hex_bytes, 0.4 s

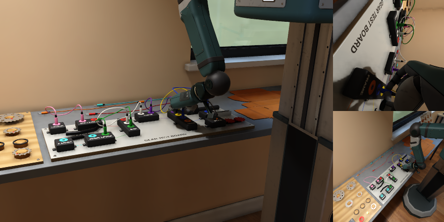R 65 373 1148, 11 65 75, -99 -1 15, 0, tips 17 36 106, 19 55 108, 7 46 63. Base. Camera 426, 1 31 95, 100 -2 0

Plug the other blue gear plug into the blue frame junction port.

7D47EC7E7A20CE4B3AF8E7D77268667D98CF86B800800800800800800
